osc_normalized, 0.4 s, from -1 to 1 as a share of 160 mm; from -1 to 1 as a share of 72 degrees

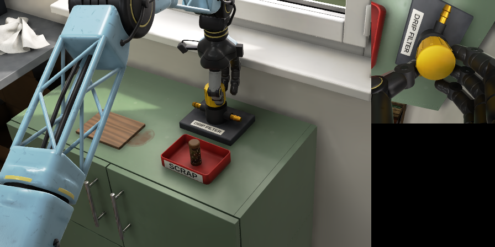R 922 234 917, 7 3 -100, 94 34 7, 34, tips 0 -28 175, 30 33 178, 0 29 178, -30 14 174. Camera -160 -536 1815, 61 51 -60, 58 -81 -9

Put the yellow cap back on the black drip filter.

[-0.073, 0.008, -0.001, -0.001, -0.004, -0.524, 0.74, 0.000, 0.000, 0.000, 0.000, 0.000, 0.000, 0.000, 0.000, 0.000, 0.000, 0.000, 0.000]
